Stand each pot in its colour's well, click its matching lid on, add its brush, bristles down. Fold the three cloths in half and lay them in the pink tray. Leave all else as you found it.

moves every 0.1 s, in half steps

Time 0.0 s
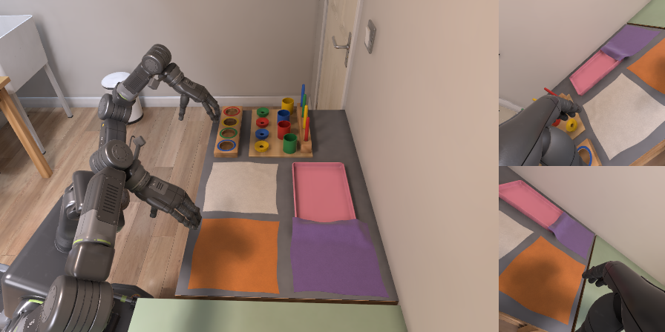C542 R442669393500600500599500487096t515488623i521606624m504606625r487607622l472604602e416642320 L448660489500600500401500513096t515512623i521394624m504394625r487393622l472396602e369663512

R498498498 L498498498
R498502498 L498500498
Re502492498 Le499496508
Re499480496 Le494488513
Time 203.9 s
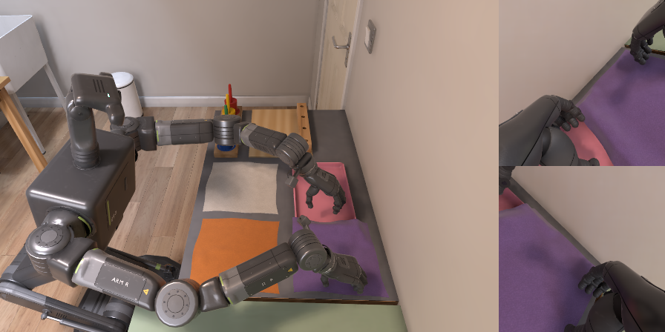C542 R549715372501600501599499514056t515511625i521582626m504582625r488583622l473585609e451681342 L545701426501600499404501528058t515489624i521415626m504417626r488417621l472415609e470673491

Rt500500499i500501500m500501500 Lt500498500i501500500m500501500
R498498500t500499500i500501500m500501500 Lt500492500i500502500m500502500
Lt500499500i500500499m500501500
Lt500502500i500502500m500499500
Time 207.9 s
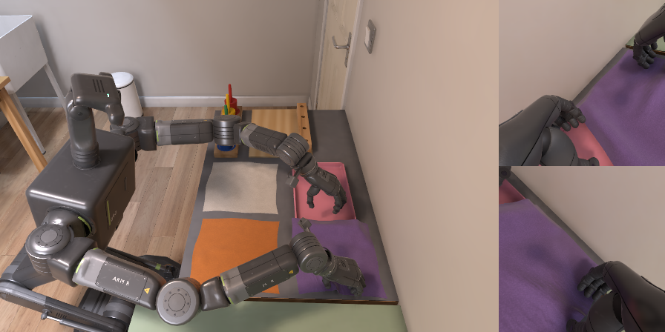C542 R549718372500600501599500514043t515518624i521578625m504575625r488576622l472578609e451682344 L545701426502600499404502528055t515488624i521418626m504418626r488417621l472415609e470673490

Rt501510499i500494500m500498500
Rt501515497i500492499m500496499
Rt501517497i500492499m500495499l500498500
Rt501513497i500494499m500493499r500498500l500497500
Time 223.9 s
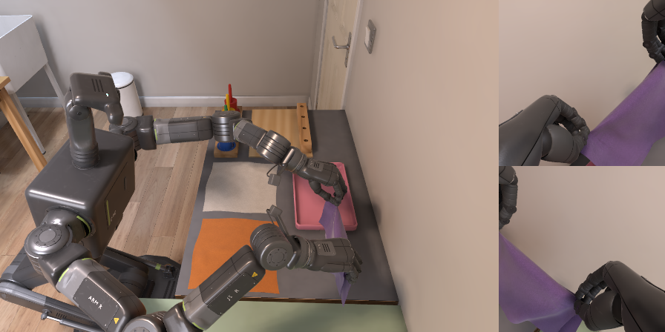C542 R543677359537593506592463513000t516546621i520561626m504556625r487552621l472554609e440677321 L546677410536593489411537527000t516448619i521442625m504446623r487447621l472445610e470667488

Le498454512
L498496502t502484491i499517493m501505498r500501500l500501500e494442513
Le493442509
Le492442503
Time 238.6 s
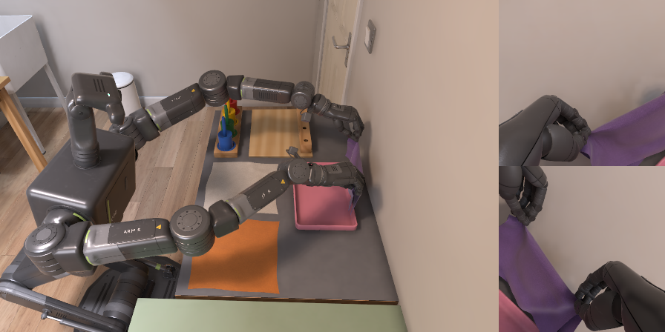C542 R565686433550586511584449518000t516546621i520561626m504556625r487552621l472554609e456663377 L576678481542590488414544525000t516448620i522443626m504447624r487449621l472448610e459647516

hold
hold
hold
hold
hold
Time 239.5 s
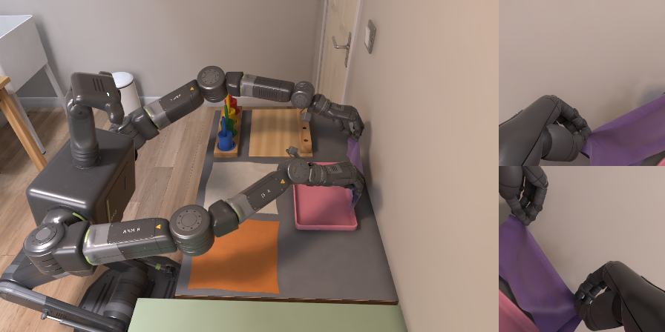C542 R565686433550586511584449518000t516546621i520561626m504556625r487552621l472554609e456663377 L576678481542590488414544525000t516448620i522443626m504447624r487449621l472448610e459642514

Le502482482
Le502480482
Re497500508 Le503486480
Le502490482
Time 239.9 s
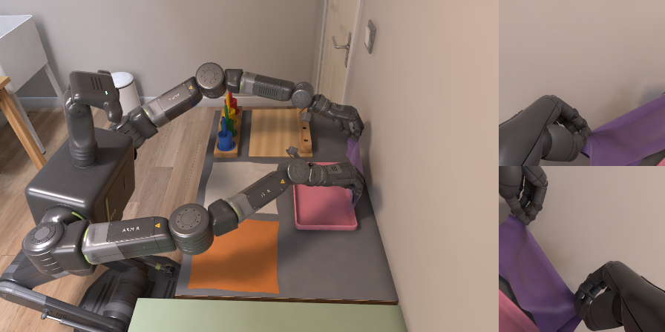C542 R565686433550586511584449518000t516546621i520561626m504556625r487552621l472554609e455663377 L576678481542590488414544525000t516448620i522443626m504447624r487449621l472448610e458637511

hold
hold
hold
hold
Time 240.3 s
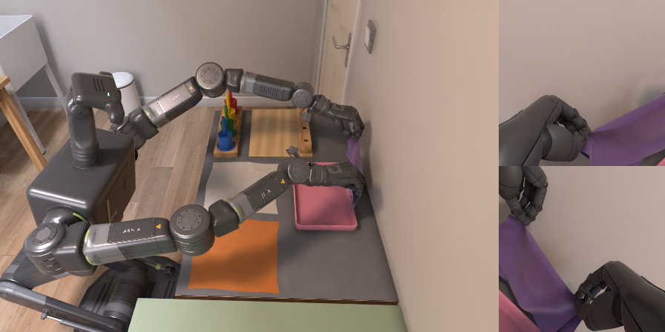C542 R565686433550586511584449518000t516546621i520561626m504556625r487552621l472554609e456663377 L576678481542590488414544525000t516448620i522443626m504447624r487449621l472448610e458636510

hold
hold
hold
hold
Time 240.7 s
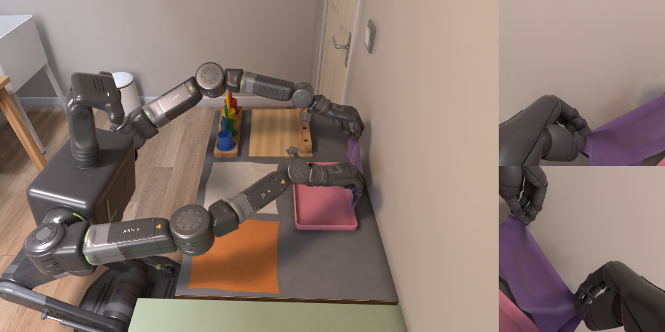C542 R565686433550586511584449518000t516546621i520561626m504556625r487552621l472554609e456663377 L576678481542590488414544525000t516448620i522443626m504447624r487449621l472448610e458636510

hold
hold
hold
hold
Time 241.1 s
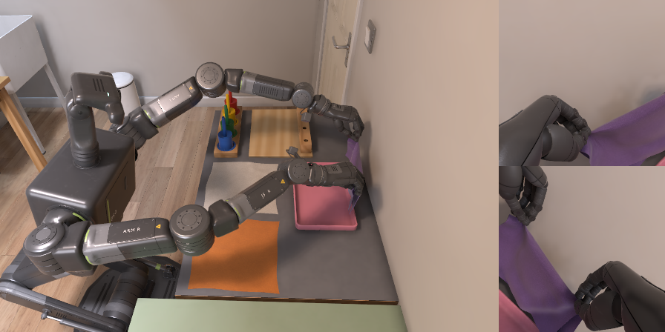C542 R565686433550586511584449518000t516546621i520561626m504556625r487552621l472554609e456663377 L576678481542590488414544525000t516448620i522443626m504447624r487449621l472448610e458636510

hold
R492504497 L494508499
R492512497500500502500 L490520499
R492516497 L488528498e500518514
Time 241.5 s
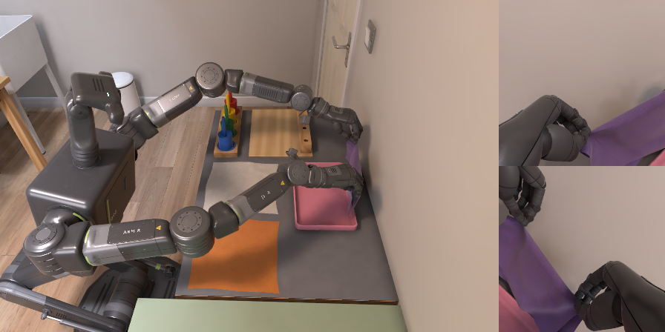C542 R564688433549586510585450518000t516546621i520561626m504556625r487552621l472554609e456664376 L575681481542590488414544525000t516448620i522443626m504447624r487449621l472448610e458637511

R490514499500500502500 L488526500e500518514
R488510498500500502500 L484522502e496510514
R488506498499500504500 L476516499e492502517
R488502498 L472514500500500502500e489500519
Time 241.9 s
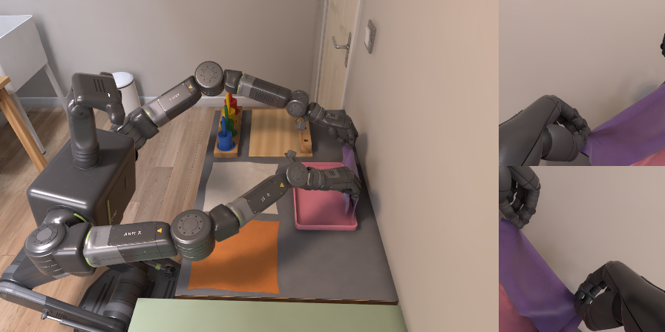C542 R563691433548587510586451518000t516546621i520561626m504556625r487552621l472554609e456665375 L571687482542590488413544525000t516448620i522443626m504447624r487449621l472448610e457637514

R488502498500502502500 L472516500e490498515
R488506496499502504500 L474518500502500502500e493496509
R488504496499502504500 L472518500e493494509
R480502497499502504500 L466508499502500502500e484490516
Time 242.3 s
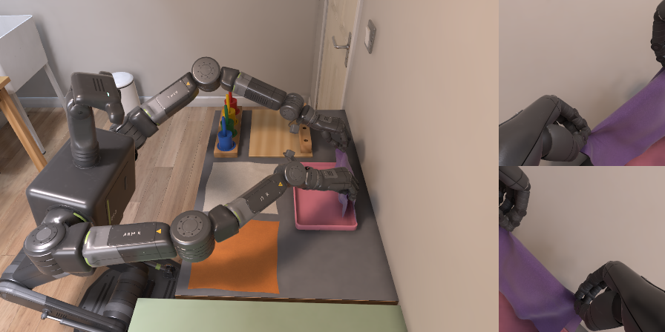C542 R561692433546589509587454517000t516546621i520561626m504556625r487552621l472554609e456665374 L566691483541591488413542525000t516448620i522443626m504447624r487449621l472448610e454635517

R470506500499502506500 L458508500e483494524
R465500501499502506500 L458502500500500502500e480496529
R465500501499502508500 L455504502500500502500e479502533
R465506501499502508500 L458508500501500504500e483514534
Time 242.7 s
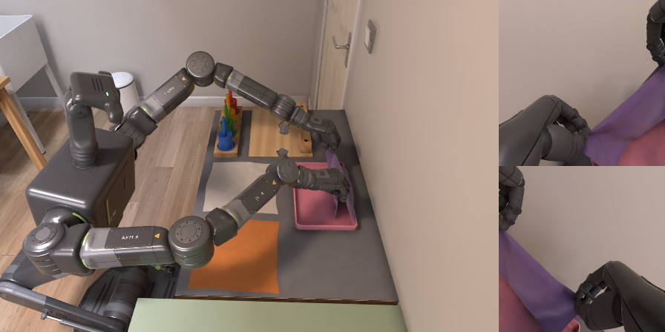C542 R554693433541591508589458516000t516546621i520561626m504556625r487552621l472554609e456665369 L558692483539591488412541525000t516448620i522443626m504447624r487449621l472448610e449633523

R470510500499502508500 L462510499501500504500e485518532
R470510500499502508500 L466510497501500504500e486520530
R472506500499502506500 L468506500501500504500e486520528
R480504499499502504500 L476506499e494516517
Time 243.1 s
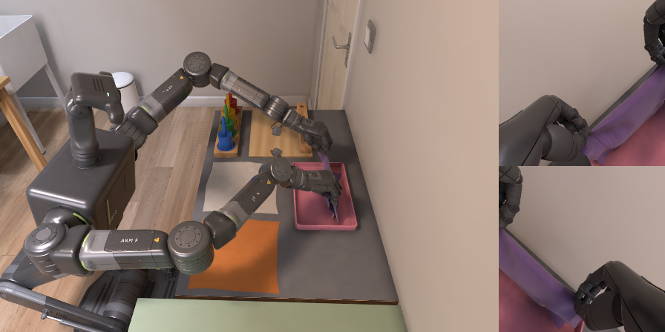C542 R548696434537593506591462515000t516546621i520561626m504556625r487552621l472554609e456665366 L551694484536593489411538525000t516448620i522443626m504447624r487449621l472448610e445637530

hold
hold
hold
hold
hold
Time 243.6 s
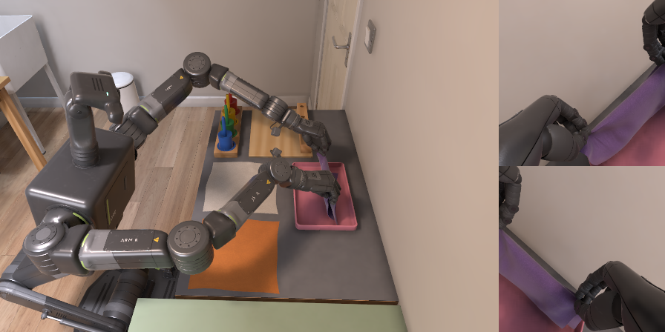C542 R548696434537593506592463514000t516546621i520561626m504556625r487552621l472554609e456665366 L551695483536593489411537526000t516448620i522443626m504447624r487449621l472448610e445637531

hold
R498494500
hold
hold
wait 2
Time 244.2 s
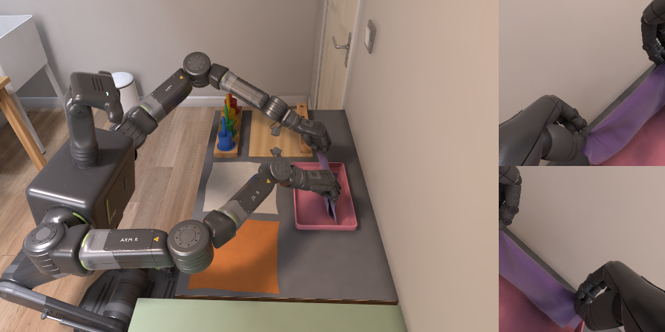C542 R548696434537593506592463515000t516546621i520561626m504556625r487552621l472554609e456665366 L551695483536593489411537526000t516448620i522443626m504447624r487449621l472448610e445637531

R486504498499500504500 L484506498502500502500e499512508
R476512499499500508500 L472514500503500506500e494520517
R470516500499500508500 L467518502503500508500e493524519
R470516500499500510500 L468518500503500510500e494520515
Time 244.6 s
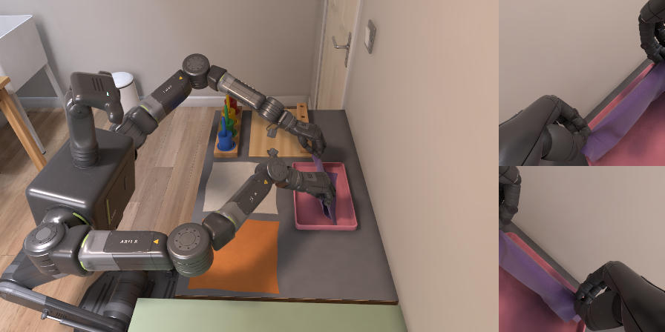C542 R544698434532595505593467515000t516546622i520561626m504556625r487552621l472554609e456665365 L546698484532594491409533526000t516448620i522443626m504447624r487449621l472448610e443640534

R472518500498500512500 L470520500503500510500e496526516
R476522501498500512500 L472522498505500511500e498526512
R476522499498500512500 L476524501504500513500e501526510
R476522499498500512500 L476524499502500512500e501524508
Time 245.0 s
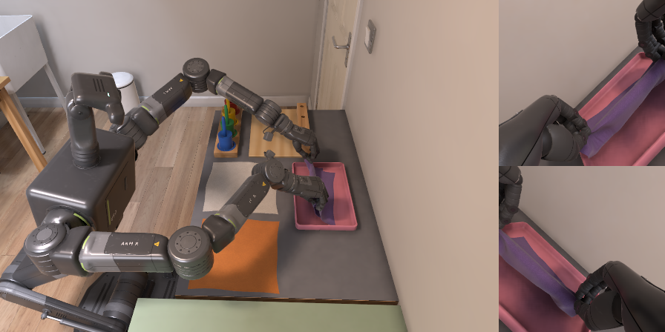C542 R538704434524597504596476515000t516546622i520561626m504556625r487552621l472554609e456667364 L540703484523597493407524527000t516448620i522443626m504447624r487449621l472448610e442646537

R480520499499500510500 L478522499503500510500e503522506
R482524499499500510500 L480526499503500508500e504526503
R484520500499500510500 L484522498503500508500e504520503
R484518500499500510500 L484520500503500508500e504508499
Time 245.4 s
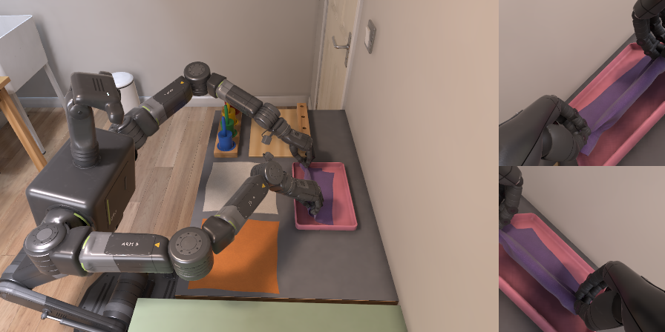C542 R535709435516599503597483515000t516546622i520561626m504556625r487552621l472554609e456668364 L536709484517599495405517527000t516448620i522443626m504447624r487449621l472448610e442650539

R488520500499500508500 L486520498503500508500
R494512499499500504500 L492514497
R494512499499500504500 L496512499501500504500
R494510499499500504500 L496510499501500504500
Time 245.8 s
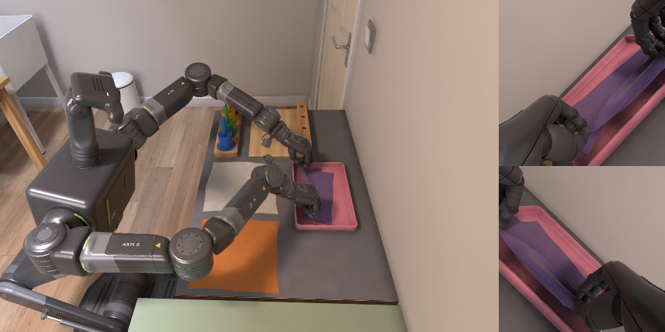C542 R533713435512599502598487515000t516546622i520561626m504556625r487552621l472554609e456670365 L535713484512599496405513527000t516448620i522443626m504447624r487449621l472448610e443651538

R496506499
L496500499
Rl500499500
hold
R498498498 L498498498
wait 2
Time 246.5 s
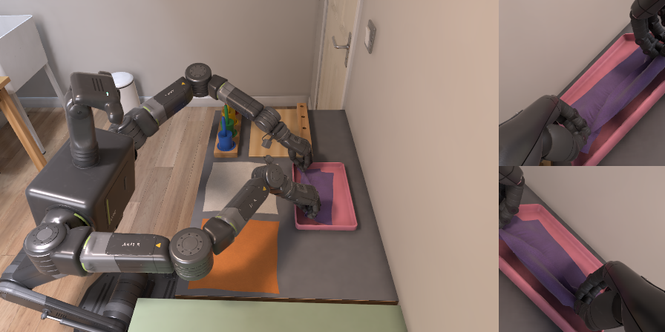C542 R533713435512599502598488515000t516546622i520561626m504556625r487552621l472553609e456670365 L535713484512599496405512527000t516448620i522443626m504447624r487449621l472448610e443651538

R499500496
hold
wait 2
Rt503520490i500481493m500493496r500501500l500502500 Lt502486492i498515493m500505497r500499500l500499500
Rt501506497i501490496m500499498r500506501l500506500 Lt500500499i499506497m500498500r500494501l500495500
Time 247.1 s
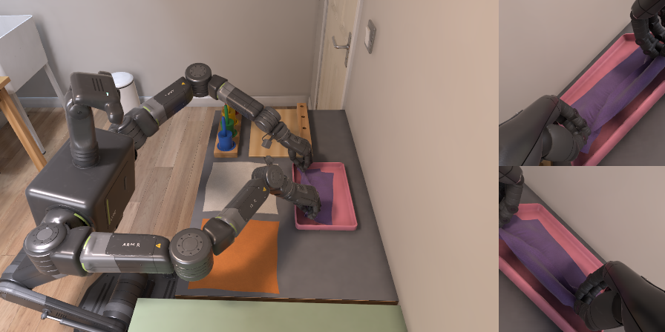C542 R533713434512599502598488515000t516546622i520561626m504556625r487552621l472554609e456670365 L535713484512599496405512527000t516448620i522443625m504447624r487449621l472447610e443651538

Rt500490502i501500499m500506500r500511500l500511500 Lt499516504i499496499m500491501r501493499l499489500
Rt499484503i500503500m500508501r500510500l500508500 Lt499522505i500493500m500489501r500489500l500487500
Rt499482503i500505500m500507501r500508500l500507500 Lt499522504i499492500m500490501l500492500
Rt499489501i500504500m500503500l500504500 Lt500511502i500495501r500493501l501495500
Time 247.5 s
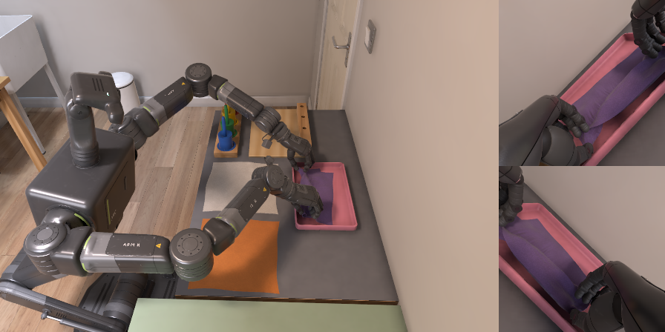C542 R533714434512599502598488515016t515532624i521563626m504564626r487563622l472564609e456670365 L535714484512599497405512527016t515467624i521437625m504437625r488438621l472435610e443651538

Rt500497500i500501500 Lm500499500r500497500
hold
Li500501500
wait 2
R498492500t500498500i500503500m500503500r500502500l501503500 L498494498t500505500i500497500m500498500r500497500l500498500
R500488500r500503500 L498490498i500498500r500498500
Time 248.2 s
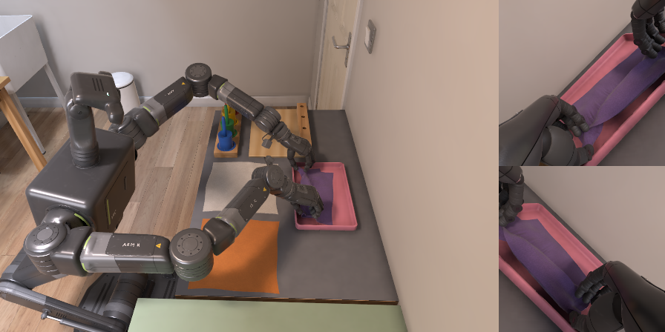C542 R533713434512599502598488515021t515529624i521565625m504565625r487566622l472567609e456670365 L535713484512599497405512527020t515470624i521435626m504435625r488435622l473432610e443651538

R498484498t500496500i500504500m500505500r500504500l500505500 L498484498t501509500i500495500m500495501r500496500l500496500
R498482498m500502500l500502500 L498480498t501507500i500498500m500498500r500498500l500498500
R496474497t500495500i500504500m500504500r500504500l500505500 L498474500t501509500i500495500m500495500r500495500l500495500
R496468499t500497500i500502500m500502500r500502500l500502500 L496468499t500503500i500498500m500498500r500497500l500497500
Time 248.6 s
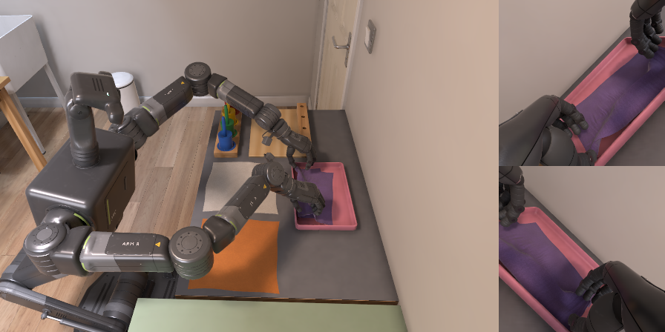C542 R534710434512599502598488515030t515525624i521569626m504569625r487570622l473572610e456668365 L535710484512599497405512527033t516479624i521431626m504431625r488430622l473429610e443650538

R492460499t500495500i500505500m500505500r500505500l500505500 L492458499t499503500i500495500m500494500r500495500l500495500
R488452500t500498500i500502500m500502500r500502500l500502500 L490450499t499500500m500497500
R486440498t500495500i500506500m500505500r500505500l500505500 L486440500t500503500i500494500m500495500r500495500l500495500e488478502
R486436500t500496500i500504500 L484436500t500502500i500496500
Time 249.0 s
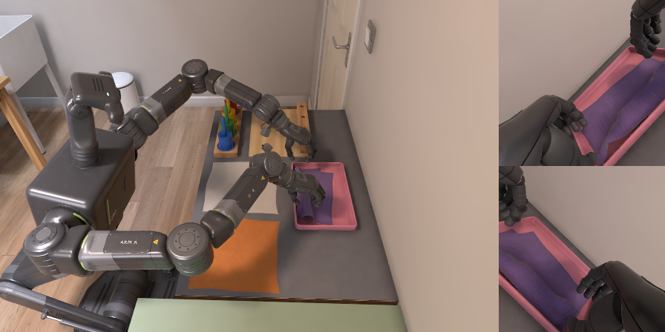C542 R532700435512599502598488515038t515520624i521574626m504574625r487574622l472576610e456664364 L533700485512599496405512527041t515481624i521426626m504426625r487425622l473423610e440647539

R490456499 L488456498
Lm500499500
L500498500
hold
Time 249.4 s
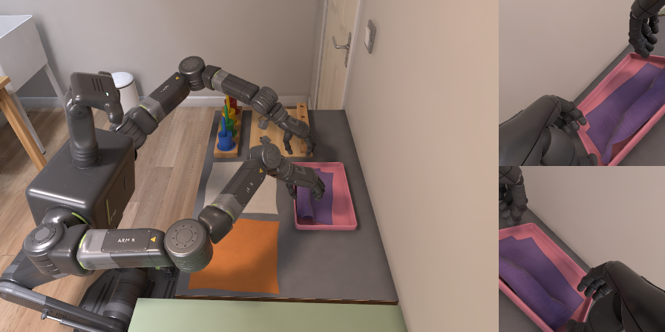C542 R531695435512599502598488515044t515517624i521577626m504576625r487577622l472579610e456661365 L532695485512599496405512527045t515483624i521423626m504423625r487423622l473421610e439645540

L498496498
R497496495 L497496495 B500501500
R497496492 L497496492 B500503500
R496496487 L496498487 B500505500
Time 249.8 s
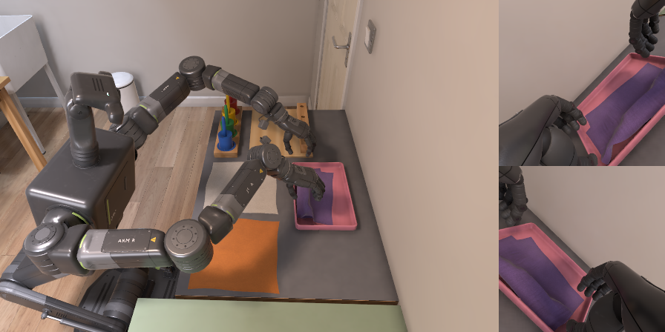C542 R531695435512599502598488515044t515517624i521577626m504576625r487577622l472579610e456661364 L532695484512599497405512527045t515483624i521423626m504423625r487423622l473421610e440645540

R496498483e500496488 L496498483 B499508500
R497498479 L497498479 B499510500
R495496477 L495496477 B499511500
R496498473 L496498473 B499513500
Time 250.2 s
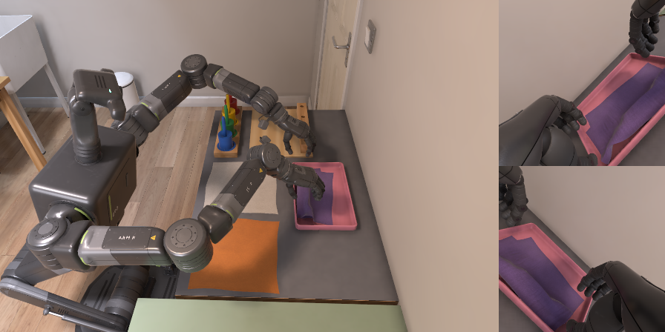C542 R531694435512599502598488515044t515517624i521577626m504576625r487577622l472579610e456661364 L532695485512599496405512527045t515483624i521423626m504423625r487423622l473421610e441644542

R496498469 L496498469 B499514500
R497498467 L497498467 B500515500
R494498469 L495496467 B500515500
R497498465 L497496465e515488480 B499516500
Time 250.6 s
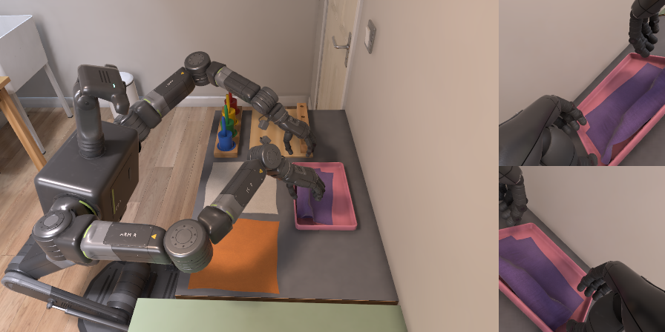C542 R531695434512599502598488515044t515517624i521577626m504576625r487577622l472579610e456662365 L532695484512599497405512527045t515483624i521423626m504423625r487423622l473421610e444643546

R495498467 L497496467 B499516500
R494496469 L494496469 B499516500
R496498469 L494498469 B499515500
R496498471 L496498471 B499514500
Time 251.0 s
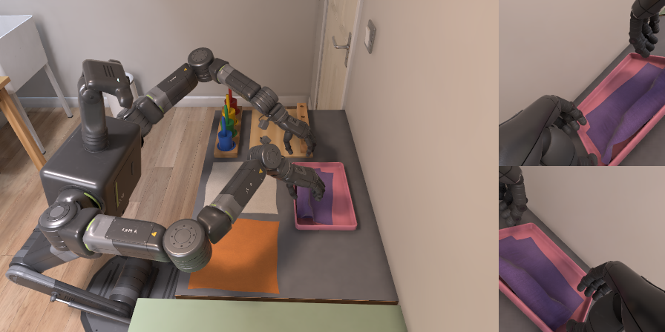C542 R531695435512599502598488515044t515517624i521577626m504576625r487577622l472579610e455662366 L532695485512599497405512527045t515483624i521423626m504423625r487423622l473421610e447641549

R496498473 L496498473 B499512500
R495498475 L495498475 B499511500
R497496479e496494487 L497496479 B499509500
R496496483 L496496485 B500508500
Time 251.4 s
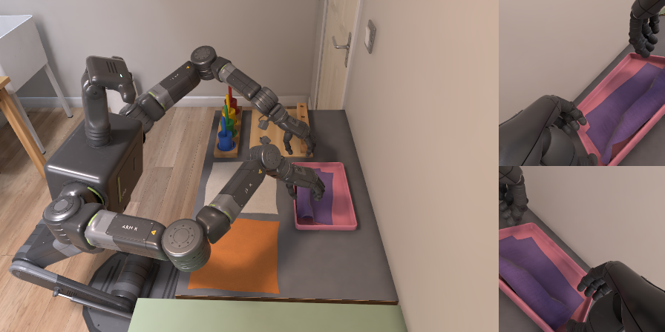C542 R531695435512599502598488515044t515517624i521577626m504576625r487577622l472579610e454662366 L532695485512599497405512527045t515483624i521423626m504423625r487423622l473421610e450640551

R498496488 L497496490 B500506500
L497498492
hold
hold
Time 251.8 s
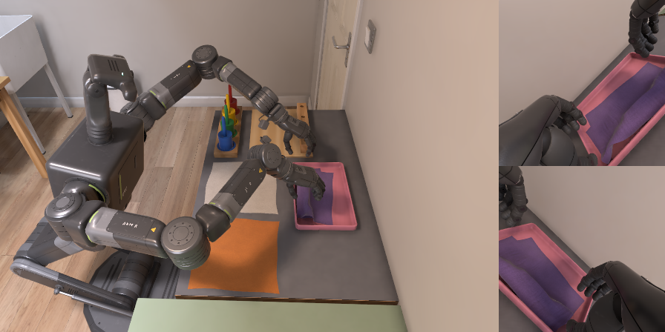C542 R531695435512599502598488515044t515517624i521577626m504576625r487577622l472579610e454662367 L532695485512599497405512527045t515483624i521423626m504423625r487423622l473421610e450640552

R496498497
hold
hold
hold
